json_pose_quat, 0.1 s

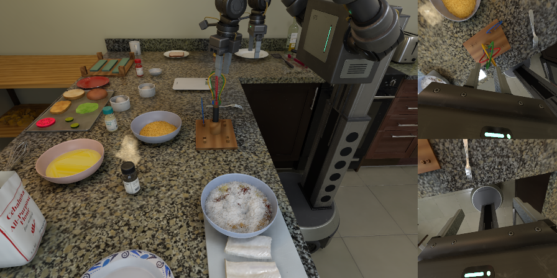R 375 -95 254, 0 0 -100, 0 -100 0, 110. L 563 215 275, 7 -8 -99, -74 -67 0, 30. Camera 681 1016 559, -8 -81 -58, -100 9 1
{"right": {"position": [0.375, -0.095, 0.254], "rotation": [0.000, 1.000, 0.000, -0.001], "gripper": 0.110}, "left": {"position": [0.563, 0.215, 0.275], "rotation": [0.022, 0.913, -0.404, 0.048], "gripper": 0.030}}

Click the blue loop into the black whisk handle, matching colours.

{"right": {"position": [0.375, -0.095, 0.255]}, "left": {"position": [0.566, 0.216, 0.292], "rotation": [0.026, 0.877, -0.478, 0.046]}}
